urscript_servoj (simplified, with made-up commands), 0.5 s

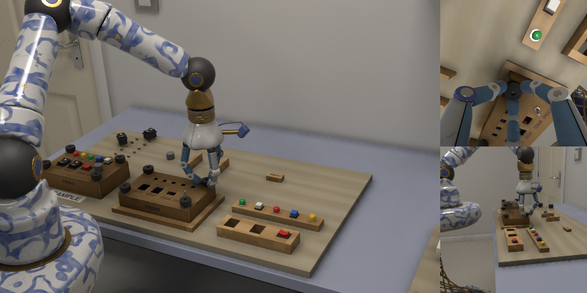R joints -25 46 -65 112 52 57 119, 451 -166 85, 0 0 -100, -100 8 0, 24, tips 0 -20 146, 17 10 147, -18 10 147. Torso joints 534. Base. Camera -592 -832 766, 77 46 -44, 48 -87 -7
servoj([-0.4367, 0.8112, -1.1299, 1.9579, 0.9022, 0.9949, 2.0846])
rq_move(212)
set_thumb([0.000, -0.020, 0.146])
set_index([0.017, 0.010, 0.147])
set_middle([-0.018, 0.010, 0.147])
set_torso([0.534])
set_base([0.000, 0.000, 0.0000])

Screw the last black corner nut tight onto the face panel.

servoj([-0.3118, 0.6552, -0.9171, 1.9513, 0.6771, 0.8804, 1.1797])
rq_move(194)
set_thumb([0.000, -0.025, 0.146])
set_index([0.022, 0.013, 0.147])
set_middle([-0.022, 0.012, 0.147])
